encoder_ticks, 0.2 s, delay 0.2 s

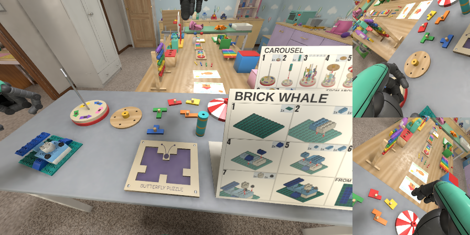R joints 137 15 -75 78 -99 102 -119, 544 15 394, 0 0 -100, 100 0 0, 96, tips 15 -12 123, 21 106 124, 4 106 125, -13 107 122, -28 104 102. L joints 75 128 -47 125 131 -58 -25, 378 397 210, 0 -1 -100, -89 45 -1, 29, tips 16 -17 107, 16 -77 108, 6 -43 74, -10 -40 66, -21 -40 59. Torso joints 132. Base. Head 5 28. Camera 213 8 408, 71 8 -70, 8 -100 -2
3607,2217,1198,2933,923,3209,697,96,15,-12,123,21,106,124,4,106,125,-13,107,122,-28,104,102,2898,3499,1518,3476,3535,1384,1765,29,16,-17,107,16,-77,108,6,-43,74,-10,-40,66,-21,-40,59,132,0,0,2048,2104,2367

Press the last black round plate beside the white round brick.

done
